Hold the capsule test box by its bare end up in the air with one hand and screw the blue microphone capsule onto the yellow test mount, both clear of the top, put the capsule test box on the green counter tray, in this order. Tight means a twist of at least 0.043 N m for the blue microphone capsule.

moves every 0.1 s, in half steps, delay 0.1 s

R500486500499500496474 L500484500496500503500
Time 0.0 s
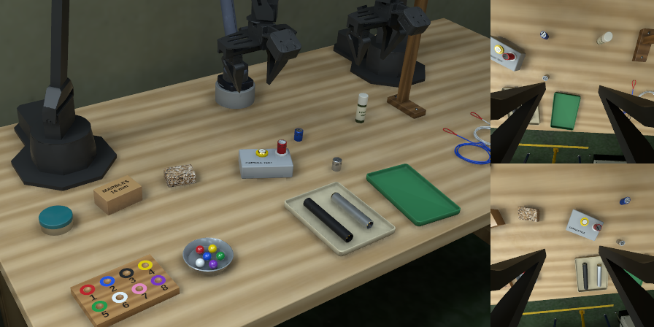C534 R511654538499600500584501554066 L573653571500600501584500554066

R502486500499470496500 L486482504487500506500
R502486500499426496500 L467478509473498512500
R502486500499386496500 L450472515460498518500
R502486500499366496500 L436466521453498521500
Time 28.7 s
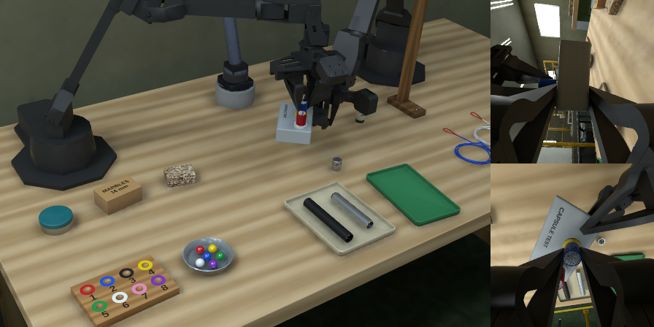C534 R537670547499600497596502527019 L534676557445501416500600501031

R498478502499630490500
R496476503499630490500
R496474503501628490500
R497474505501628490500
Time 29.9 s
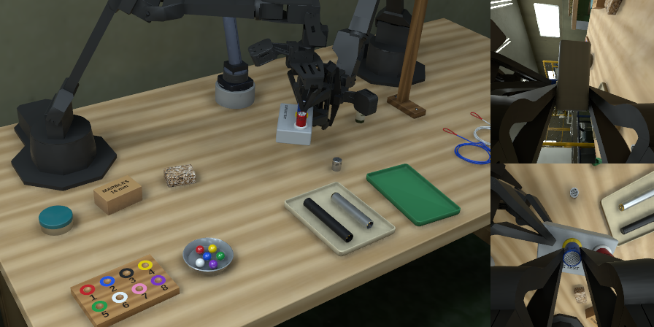C534 R536670547498600497520497402019 L534676557445501416500600501031

hold
hold
R502474500501492494500
R502472500501454494500
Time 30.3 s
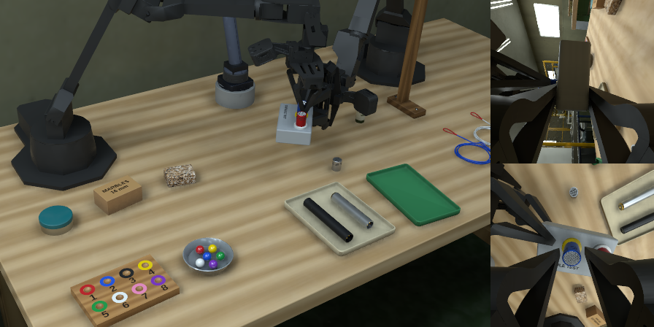C534 R536670547498600497519497402031 L534676557445501417501600501031

R502472500501410496500
R502472498499376496500
R504472497500364498500
R504472497500362498500
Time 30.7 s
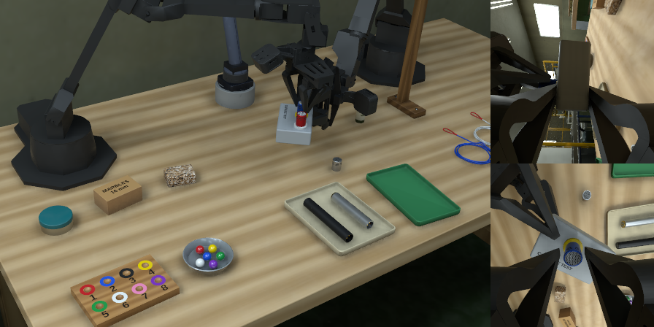C534 R536670547498600497566499425031 L534676557445501417500600501031

R506472497500362498500
R508472499501362496500
R508472499502360498500
R508474499502360498500
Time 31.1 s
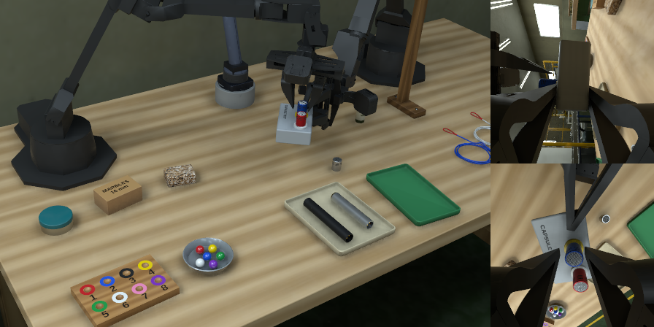C534 R536670547498600497600502499031 L534676557445501417500600501031

R508476501500362498500
R508480501500362498500
R508482503500362498500
R507482503500362500500
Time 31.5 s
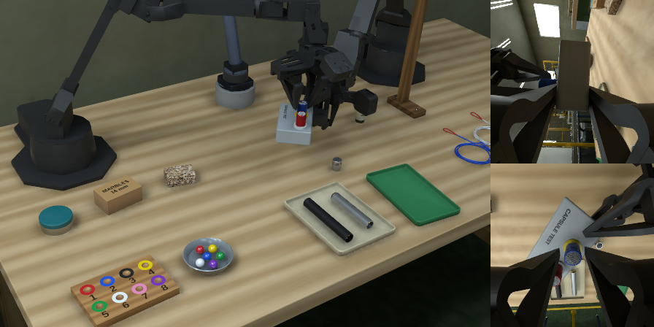C534 R536669547499600497568503573031 L534676557445501417500600501031

R507482503500362500500
R505484505500360500500
R503484506500360500500
R503486506500360500500
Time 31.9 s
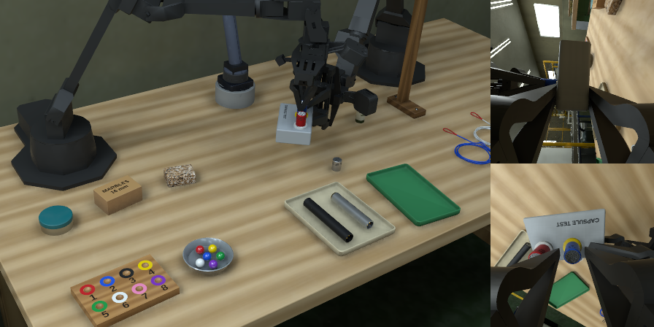C534 R537668548500600497492503600031 L534676557445501417500600501031

R503484506500360500500
R501484506500360500500
R501484504500360500500
R499484504500362500500
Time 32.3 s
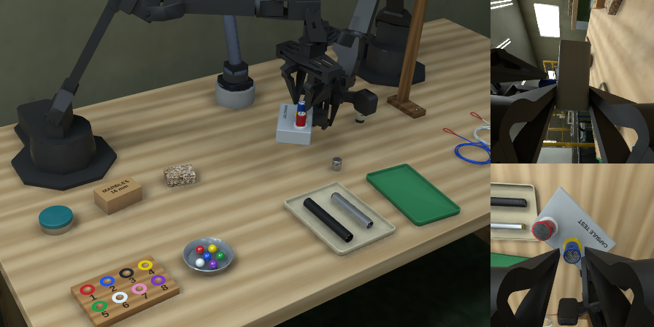C534 R537668548500600497420501560031 L534676557445501417500600501031

R499484504500362500500
R496484503500362500500
R498482502500360500500
R498480502500360500500
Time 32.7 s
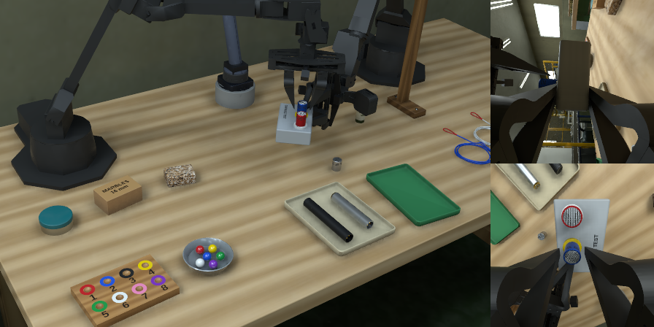C534 R536669548499600497402498482031 L534676557445501417500600501031

R498478500500360500500
R498478500500360500500
R498478500500368498500
R498478500500408498500
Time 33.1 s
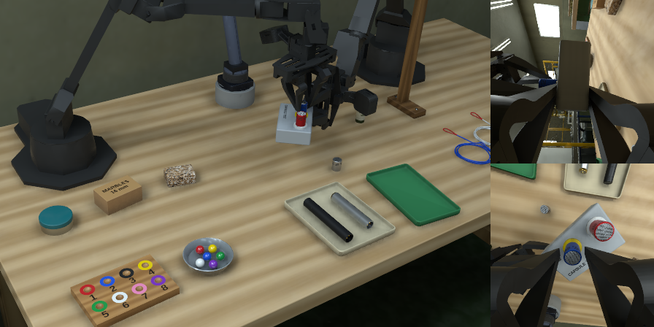C534 R536669548498600497448497415031 L534676557445501417500600501031

R500476500499452496500
hold
hold
R500474502499500494469
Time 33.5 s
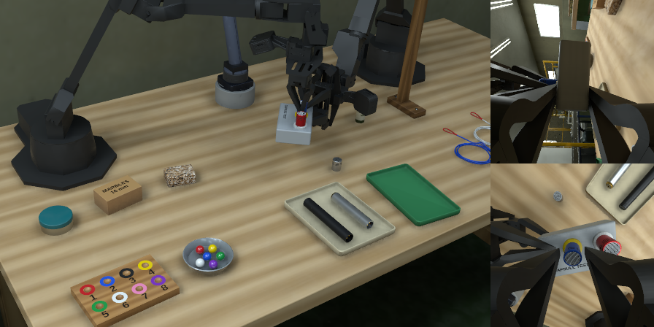C534 R536670548498600497476496403031 L534676557445501417500600501031

hold
hold
hold
R500474502501506494500
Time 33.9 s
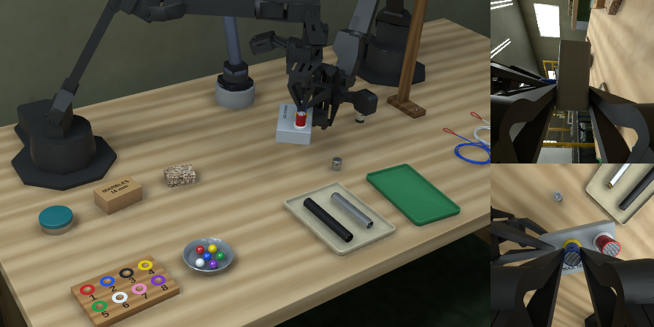C534 R536670548498600497476496403018 L534676557445501417500600501031

R501474504501546492500
R501472504501590490500
R503472504501626490500
R503472504501636490500
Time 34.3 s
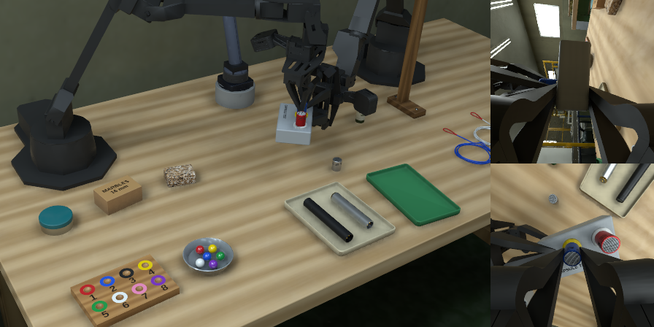C534 R536670548498600497446496416018 L534676557445501417500600500031

R503472504501640490500
R505474503499640490500
R506474501499638490500
R506474501499638490500
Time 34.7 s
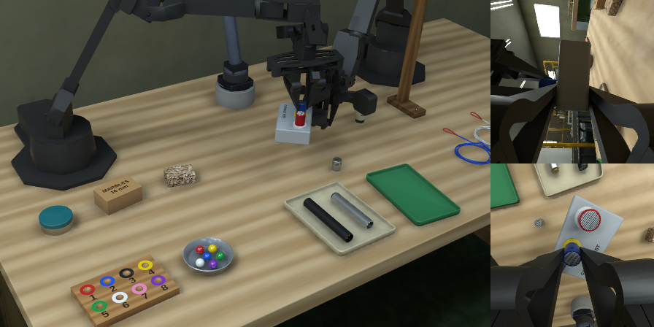C534 R536669548498600497401498484018 L533676557445500417500600500031

R508476501501638490500
R508478499501640490500
R508478499501640490500
R508478499501640490500
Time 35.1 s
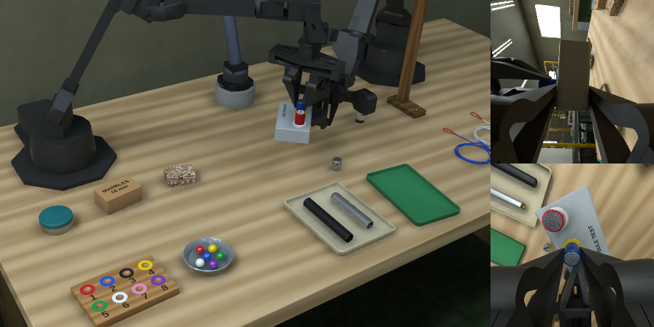C534 R536669548498600497421500562018 L533676557445500417500600500031

R508478497501640490500
R506478497501640490500
R506478497501640490500
R506478497501640490500
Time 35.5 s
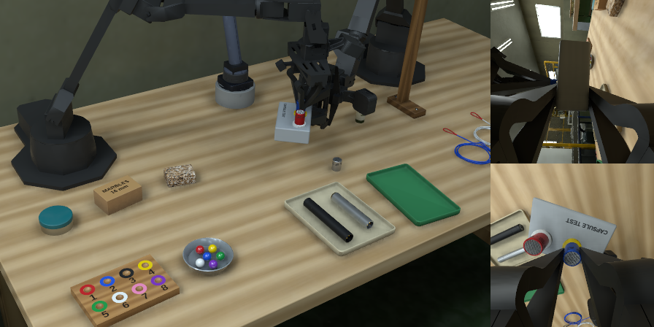C534 R536669548498600497493503600018 L533676557445500417499600500031

R504480497501640490500
R504480499499640490500
R502480500499640490500
R500480500499638490500
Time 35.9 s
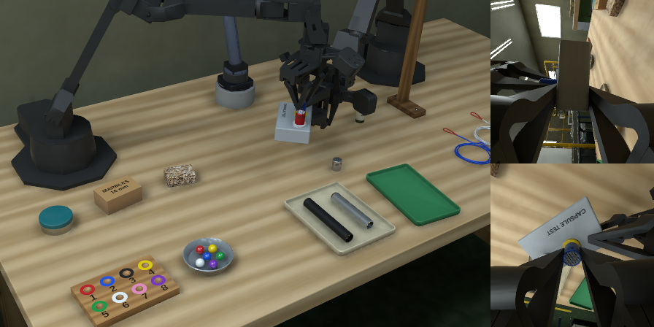C534 R536669547499600497570503571018 L533676557445500417499600500031

R500480502501638490500
R500478502501638490500
R500476502500638488500
R498476502499638490500
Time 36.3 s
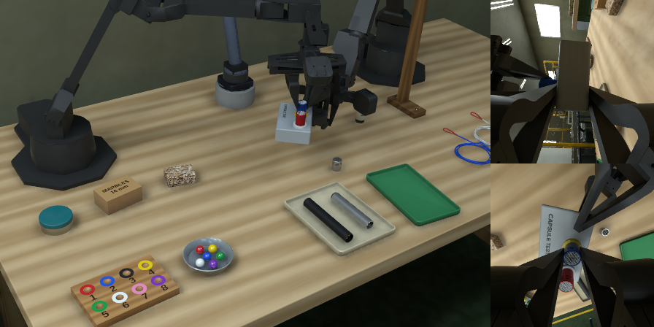C534 R536670547498600497600502496018 L533676557445500417500600500031

R497476505499638490500
R497474505499638490500
R499474504499638490500
R499474506501630490500
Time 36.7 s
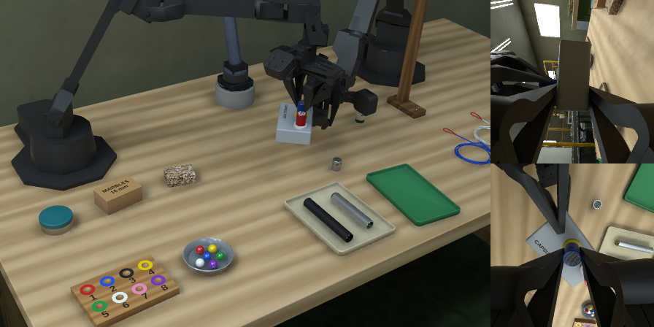C534 R536670547498600497564499423018 L534676557445500417500600500031

R499474506501592490500
hold
hold
hold
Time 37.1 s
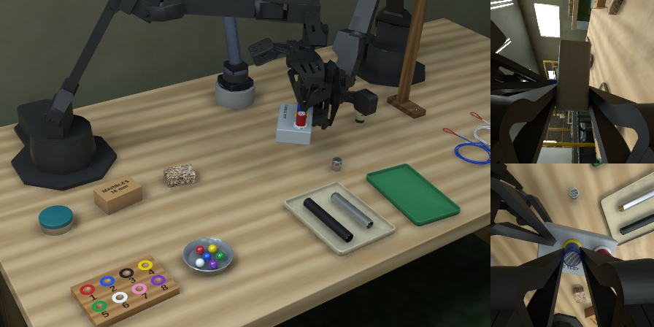C534 R536670547498600497518497402019 L534676557445501417500600500031

R501472504499500494512
hold
hold
hold
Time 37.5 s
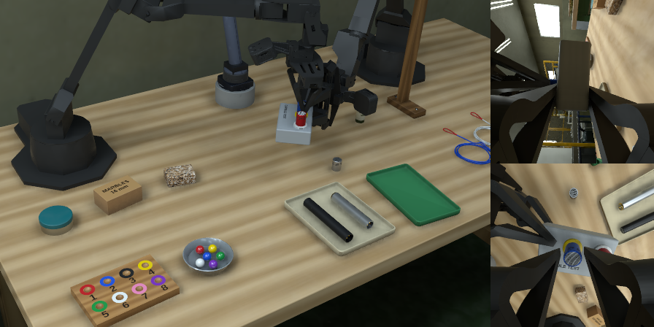C534 R536670548498600497518497402031 L534676557445501417500600500031

R502472500501476494500
R502472500501432496500
R502472498501390496500
R501472496500368498500
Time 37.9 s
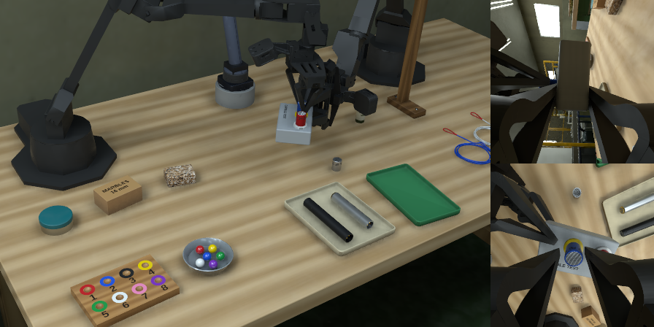C534 R536670548498600497540498408031 L534676557445501417500600500031

R503474493500362498500
R505474493499362496500
R505474495502362498500
R507474495502362498500
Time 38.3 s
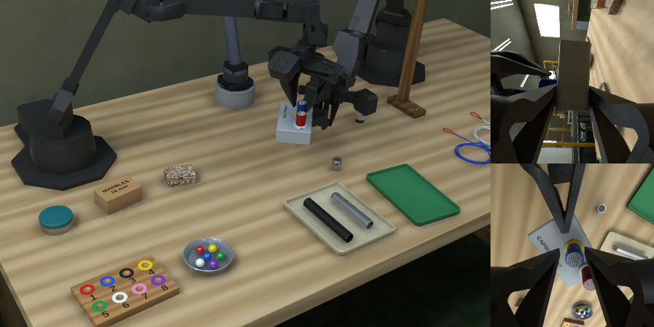C534 R536670547498600497594501467031 L534676557445501417500600500031

R508474497502360498500
R506476499500362498500
R506480499500362498500
R506480499500362498500
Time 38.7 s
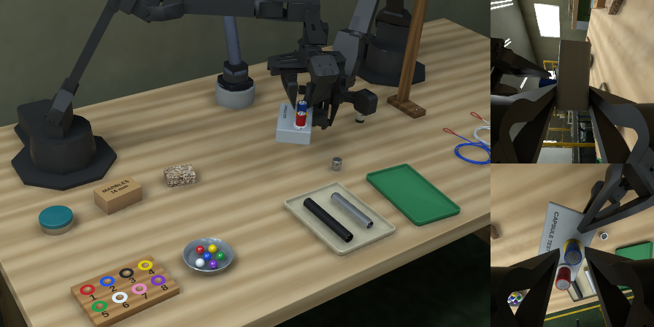C534 R536669547499600497588503548031 L534676557445501417500600500031

R506480501500362498500
R506482501500362498500
R507482503500362498500
R507482503500360498500
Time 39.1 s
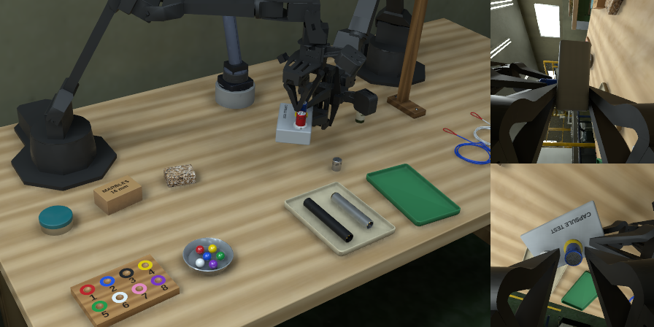C534 R536669547499600497523503597031 L534676557445501417500600500031

R505482505500360500500
R505482505500360500500
R503482506500360500500
R501484504500360500500
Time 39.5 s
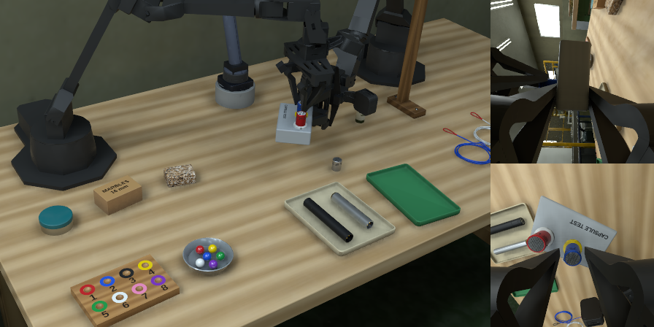C534 R536669548499600497443502582031 L534676557445501417500600500031

R501484504500362500500
R501484504500362500500
R501484504500360500500
R500484502500360500500
